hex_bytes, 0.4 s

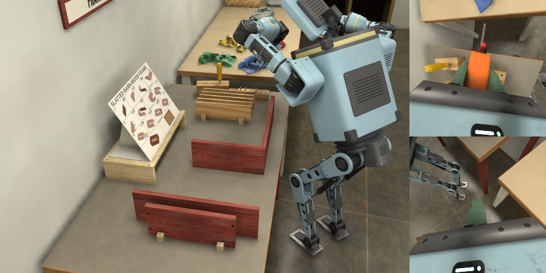R 678 940 2339, -42 77 -48, -75 0 67, 0. L 296 895 2169, -38 86 33, 82 48 -32, 42. Base. Camera 1117, -2 55 84, 100 3 0

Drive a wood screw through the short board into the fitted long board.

800800800800800800FFB78B8B279185F748B8EB63800800800
